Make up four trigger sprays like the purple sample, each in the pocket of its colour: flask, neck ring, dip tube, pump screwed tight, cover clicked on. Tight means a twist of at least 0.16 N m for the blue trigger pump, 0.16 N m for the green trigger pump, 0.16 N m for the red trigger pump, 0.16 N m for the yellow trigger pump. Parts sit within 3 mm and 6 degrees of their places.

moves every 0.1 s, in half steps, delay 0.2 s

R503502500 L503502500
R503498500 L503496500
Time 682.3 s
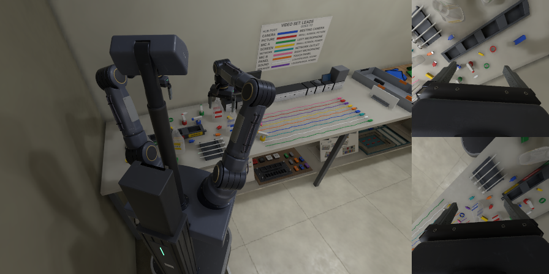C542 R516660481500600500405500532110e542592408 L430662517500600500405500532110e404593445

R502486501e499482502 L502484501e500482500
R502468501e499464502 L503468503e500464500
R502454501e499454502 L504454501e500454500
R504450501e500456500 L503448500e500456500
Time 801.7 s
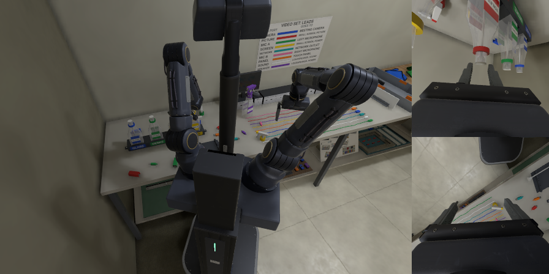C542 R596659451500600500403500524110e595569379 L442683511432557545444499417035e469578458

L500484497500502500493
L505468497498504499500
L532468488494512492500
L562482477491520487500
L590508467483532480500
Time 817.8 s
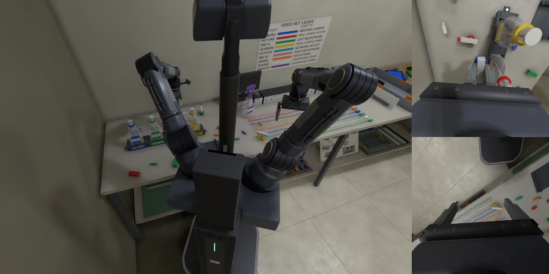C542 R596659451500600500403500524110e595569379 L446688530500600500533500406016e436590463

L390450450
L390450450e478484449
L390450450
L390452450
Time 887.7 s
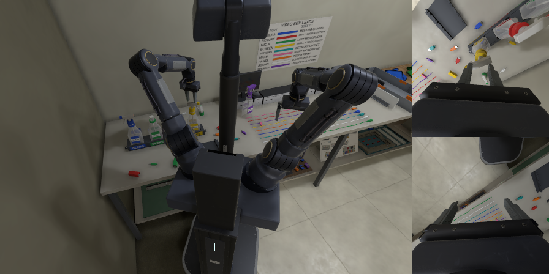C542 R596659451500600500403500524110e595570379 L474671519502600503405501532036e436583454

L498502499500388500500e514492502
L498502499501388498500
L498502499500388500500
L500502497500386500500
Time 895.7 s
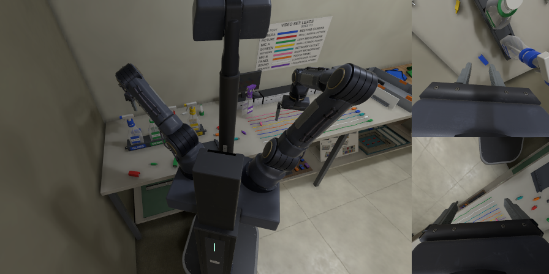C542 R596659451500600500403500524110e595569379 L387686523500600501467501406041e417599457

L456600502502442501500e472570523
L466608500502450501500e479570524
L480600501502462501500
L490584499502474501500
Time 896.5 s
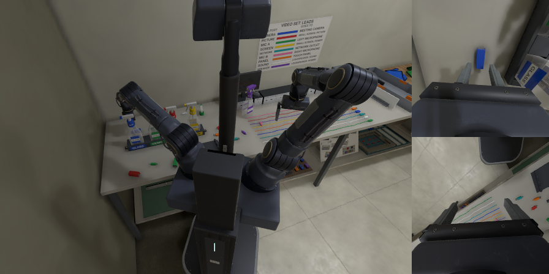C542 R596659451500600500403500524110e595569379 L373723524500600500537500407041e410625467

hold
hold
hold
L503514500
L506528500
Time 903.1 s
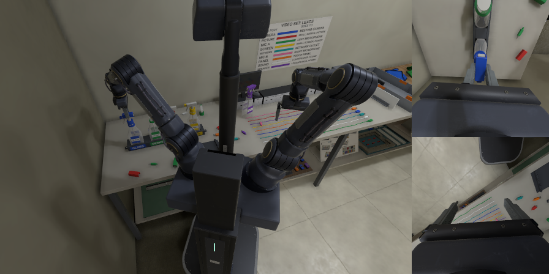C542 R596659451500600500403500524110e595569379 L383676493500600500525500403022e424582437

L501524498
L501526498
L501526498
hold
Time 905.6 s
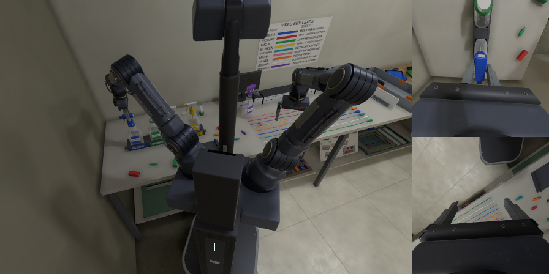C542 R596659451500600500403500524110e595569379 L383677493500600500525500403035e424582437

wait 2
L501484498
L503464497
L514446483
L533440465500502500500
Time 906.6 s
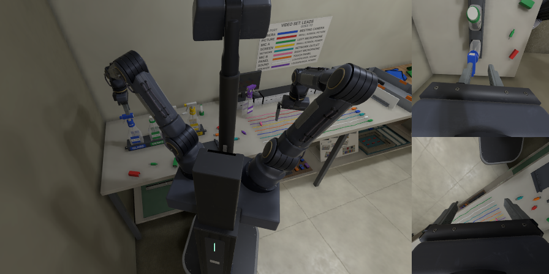C542 R596659451500600500403500524110e595569379 L390664485499600500523500403036e434574428

L574490421500506497500
L559492438498504499500e567484450
L542496457
L526498473
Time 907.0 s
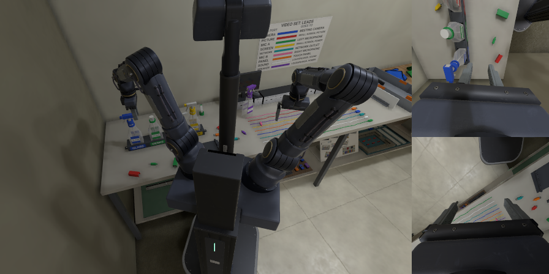C542 R596659451500600500403500524110e595569379 L407660468500600501518501402036e450567412

L512502486
hold
hold
hold
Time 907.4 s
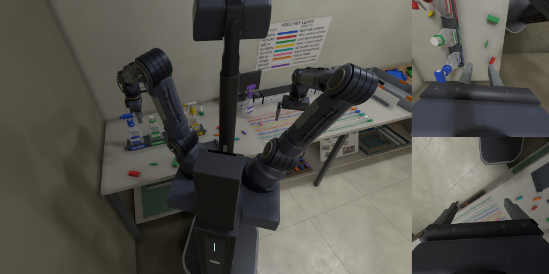C542 R596659451500600500403500524110e595569379 L413659461500600500518500402036e458565407

hold
B500500504
B500500511
B500500519
B500500527
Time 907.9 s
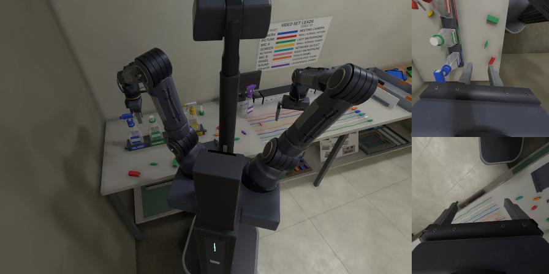C542 R596659451500600500403500524110e595569380 L413659460500600500518500402036e457565407

B500500535
B500500542
B500500549
B500500555
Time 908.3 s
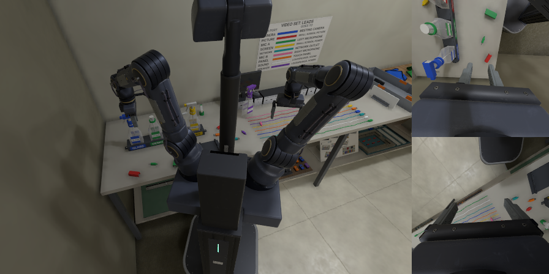C542 R591659457500600500401500516110e595569386 L407659452500600500525500403036e456565402

B500501563
B500501566
B500500571
B500500575
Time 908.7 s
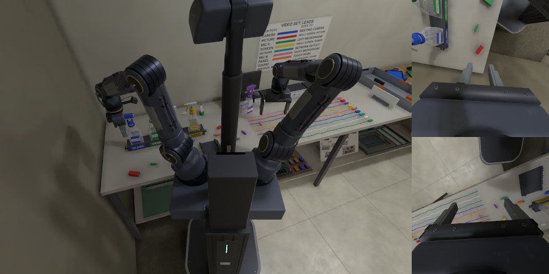C542 R578659469500600500400500500110e594569399 L398659434500600500541500409036e454565392

B500500580
B500501580
B500501584
B500501584
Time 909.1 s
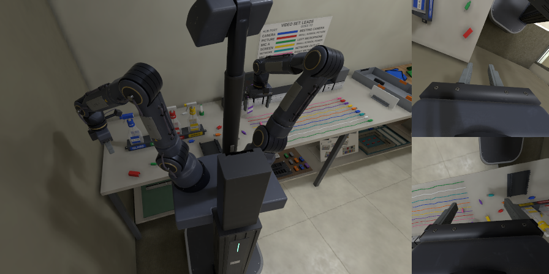C542 R558659481500600500402500478110e589569416 L390659407500600500560500420036e454565379

B500500582
B500500582
B500500582
B500501580
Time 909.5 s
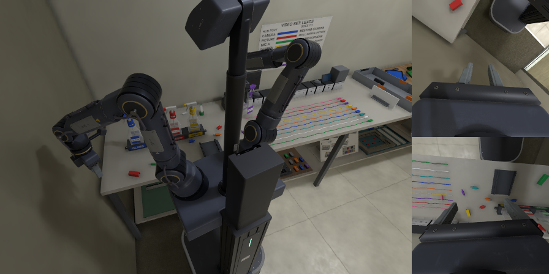C542 R533659488500600500411500454110e579569434 L388659375500600500578500438036e457565364

B500501578
B500501573
B500500567
B500500563
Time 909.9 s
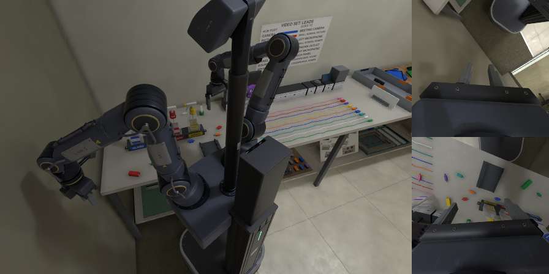C542 R507659490500600500425500434110e565569448 L394659345500600500591500458036e464565351

B499500558
B499500551
B500500544
L500500503 B501501538
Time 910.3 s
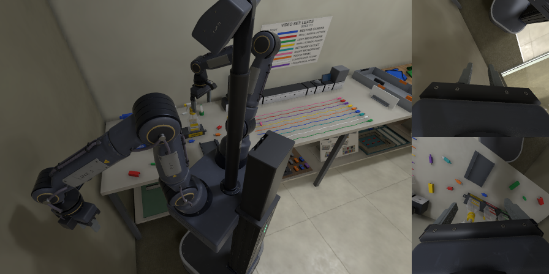C542 R488659486500600500439500421110e553569456 L404659323500600500597500476036e472565341

B501501531
B500501523
B500500514
hold
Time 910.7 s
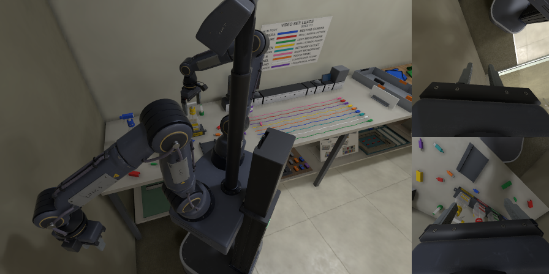C542 R476659482500600500448500414110e544569460 L412659310500600500599500488036e477565337

L499502504
hold
hold
R501506520500502500460
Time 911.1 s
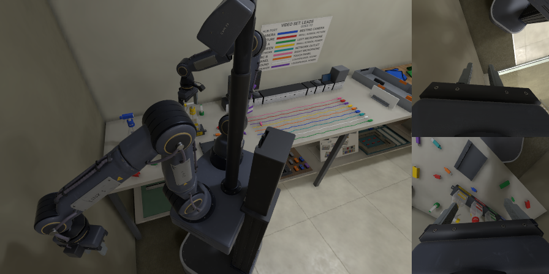C542 R474659481500600500450500413110e542569461 L414659308500600500600500490036e478565336

R504508541500504500460
R508512573500508500460
R510516601500512500500
R513520620500518500460
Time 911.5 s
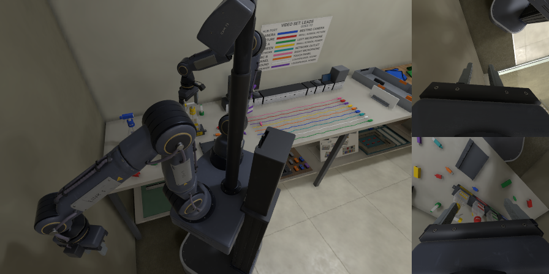C542 R474660485500600500449500414110e541569461 L414659308500600500600500490036e478565336

R513522625500522500460
R515520627500528500466
R516522628500534500500
R515524624503540500500
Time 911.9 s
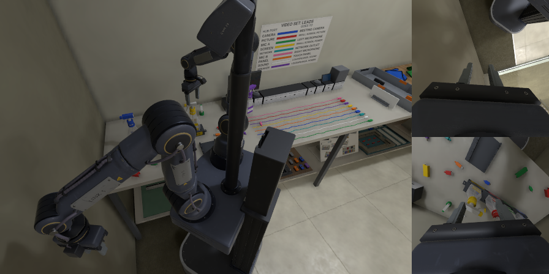C542 R477663508500600500439500421065e533570467 L414659308500600500600500490036e478565336

R513530625503544500500
R511538618500544500500
R513548617500546500500
R512560608502544501500
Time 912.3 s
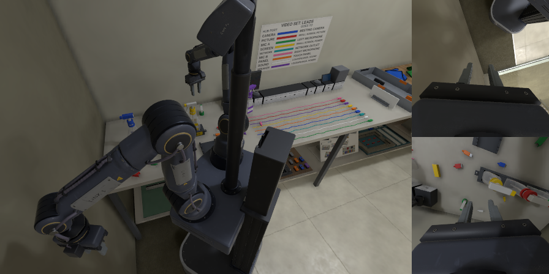C542 R481667534500600500419500441036e522575478 L414659308500600500600500490036e478565336

R510574601502540501500
R508590589502536501500
R507604577500532500500
R506612558501524498500
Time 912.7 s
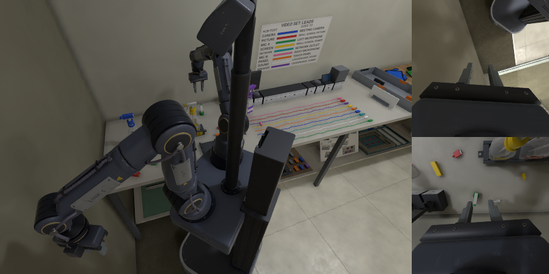C542 R484679557500600499405500470036e512588493 L414659308500600500600500490036e478565336

R502618541503518500500
R499604523502514501500
R498590511502510501500
R499564504
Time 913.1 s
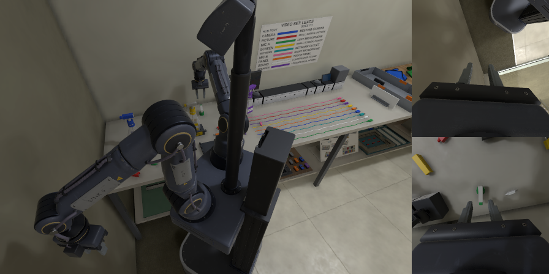C542 R486702570501600500401501488036e506605506 L414659308500600500600500490036e478565336

R499540502
R499520502
hold
hold
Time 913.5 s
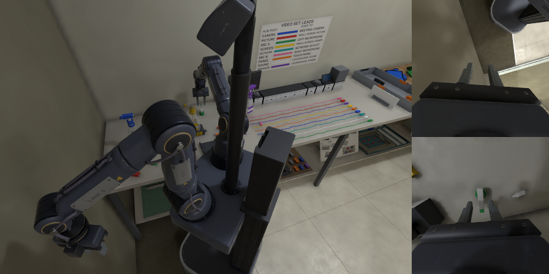C542 R486716571500600500400500493036e504613510 L414659308500600500600500490036e478565336

hold
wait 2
R496506505
hold
hold
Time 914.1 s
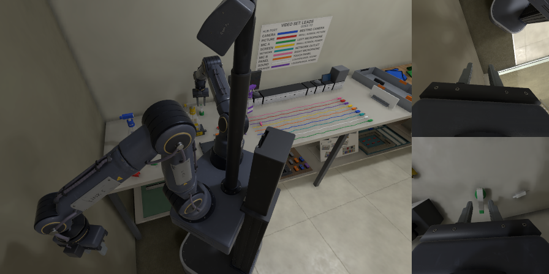C542 R485716571500600501400500493036e504613510 L414659308500600500600500490036e478565336

R500504503
hold
R500506503
R500516500
R501528498497500500500
R503542500
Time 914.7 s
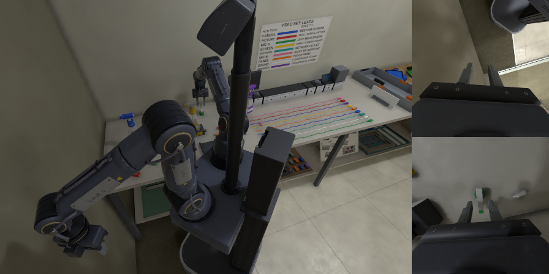C542 R485717572500600501400500493036e504614510 L414659308500600500600500490036e478565336

R502548501500500500485
R499542502
R499526502
R500514503
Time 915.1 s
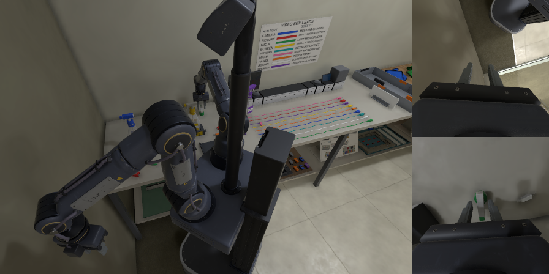C542 R486725571500600500400500492036e503619512 L414659308500600500600500490036e478565336

hold
hold
R499502502500500500487
hold
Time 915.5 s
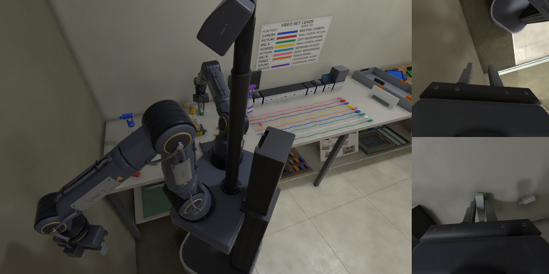C542 R486727571500600500400500493021e503621513 L414659308500600500600500490036e478565336

hold
hold
R500486503500500500492
R497466500500498500500
R484438488500492500500
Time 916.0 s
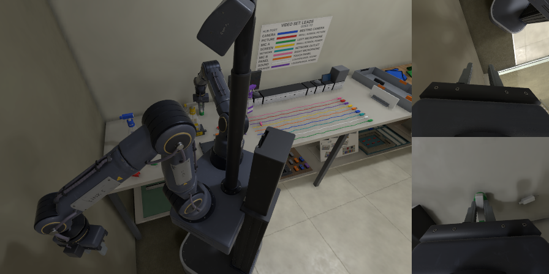C542 R485727571500600500400500493016e503620513 L414659308500600500600500490036e478565336

R467418474498482499500
R444414457498472499500
R429426444497466500500
R420434436497456500500
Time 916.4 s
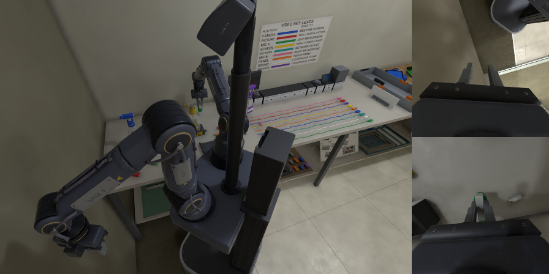C542 R482714568500600500401500486016e503611508 L414659308500600500600500490036e478565336

R419442438500446500500
R420446439500438500500
R426450442498434499500
R428450443498430499500
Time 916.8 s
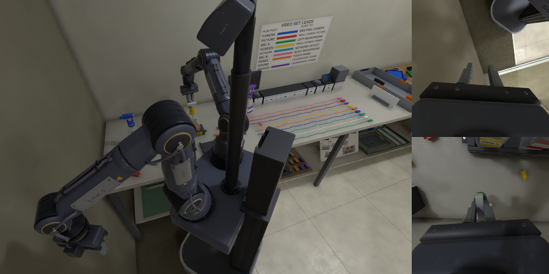C542 R466698555500600500411500455016e500598499 L414659308500600500600500490036e478565336

R429452444500428500500
R426452444500426500500
R428452446498428499500
R425450443498432499500
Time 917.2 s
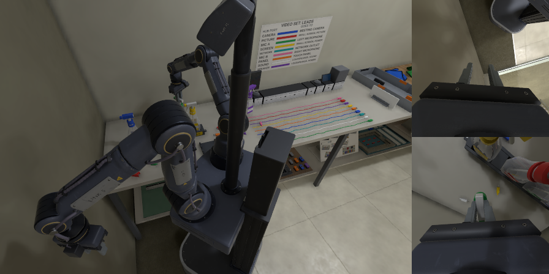C542 R450686542500600500446501416016e498592493 L414659308500600500600500490036e478565336

R425448440499436502500
R422448438499442502500
R419446438500450500500
R414452434498458499500
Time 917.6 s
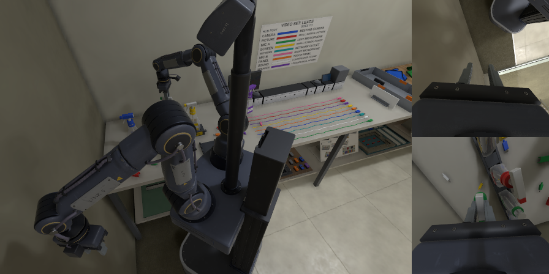C542 R434675529501600500495500400016e494590489 L414659308500600500600500490036e478565336

R420466439500468500500
R437496451500478500500
R458522469500486500500
R478532486
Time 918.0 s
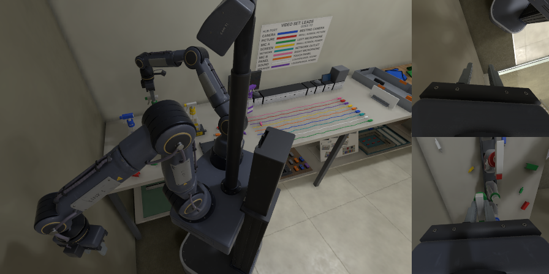C542 R416664515501600500526500404016e485592484 L414659308500600500600500490036e478565336

R493528496
R500520503
hold
hold
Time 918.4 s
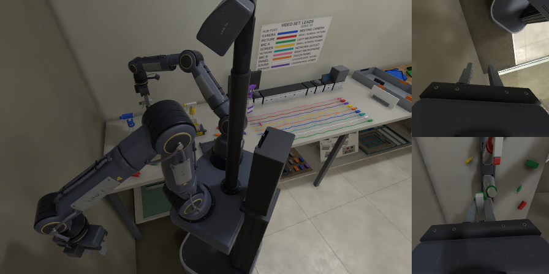C542 R410669511501600500533500405016e481594483 L414659308500600500600500490036e478565336

hold
R499504502
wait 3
R507508482499498502500
R513512464
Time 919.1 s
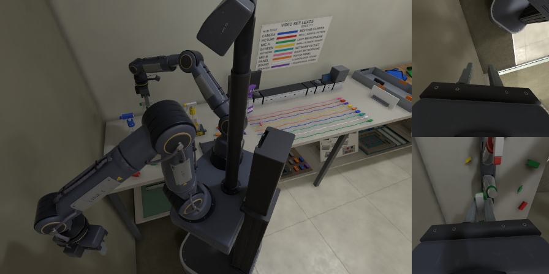C542 R410670511501600500532500405016e481595483 L414659308500600500600500490036e478565336

R515516458
R514520465
R507522480
R502520494
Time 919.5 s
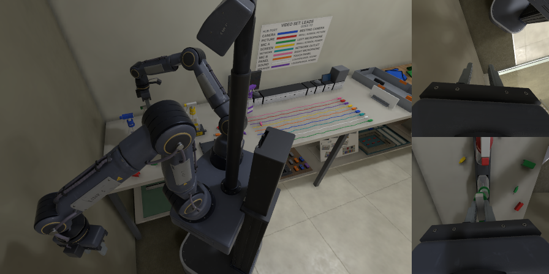C542 R413672503500600500533500406016e483591481 L414659308500600500600500490036e478565336

R500520503
R500518503
R500518503
R500516503
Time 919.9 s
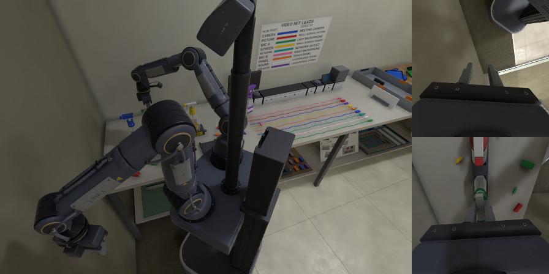C542 R413676501500600500533500406016e484591481 L414659308500600500600500490036e478565336

hold
hold
hold
hold
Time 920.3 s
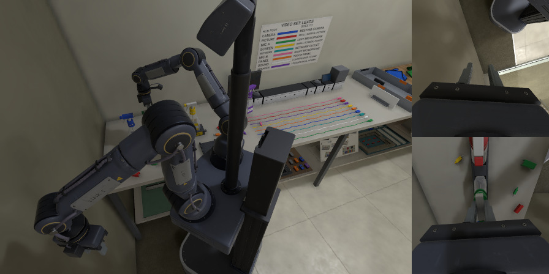C542 R413678501500600500533500406016e483591481 L414659308500600500600500490036e478565336

R499504502500522500500
R500504503500550500500
R500504503500576500500
R500504503500596500500
R500506503500608500500
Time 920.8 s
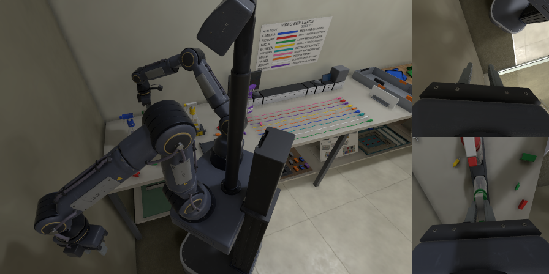C542 R413678501500600500516500401016e483591480 L414659308500600500600500490036e478565336

R500504503500610500500
R500504503500610500500
R500504503500608500500
R500504503500610500500
